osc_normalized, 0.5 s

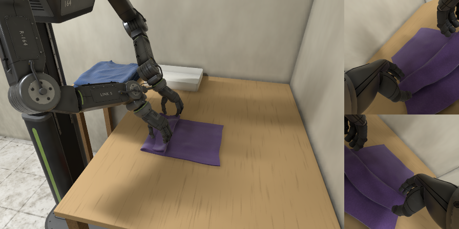R 400 -73 53, 0 0 -100, 100 2 0, 37, tips 12 14 105, 18 64 106, 3 65 106, -11 65 102, -23 66 92. L 402 96 53, 1 0 -100, -100 3 -1, 38, tips 12 -14 105, 18 -65 105, 3 -65 106, -11 -65 102, -24 -67 92. Base. Camera 610 -766 612, -19 82 -54, 97 23 0

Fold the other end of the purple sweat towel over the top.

[-0.041, 0.003, 0.003, -0.001, -0.247, -0.025, -0.26, 0.005, -0.010, 0.000, 0.000, 0.006, 0.000, 0.000, 0.006, 0.000, 0.000, 0.013, -0.003, 0.000, 0.006, -0.001, -0.048, -0.012, 0.005, -0.006, -0.246, 0.034, -0.30, -0.001, 0.015, 0.000, 0.000, -0.016, 0.001, 0.000, -0.013, 0.000, 0.000, -0.012, 0.000, 0.002, -0.009, 0.001, 0.000, 0.000, 0.000]
